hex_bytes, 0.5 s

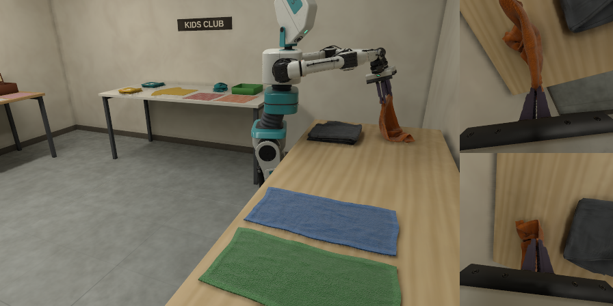R 850 410 1791, 26 96 -9, -88 28 39, 5. L 966 410 1968, 35 93 -6, -71 30 64, 4. Base. Camera 1436, -1 36 93, 100 3 0

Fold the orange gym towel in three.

8196BF5989A884C81BFFF76C79556D93788B5B0FFF800800800
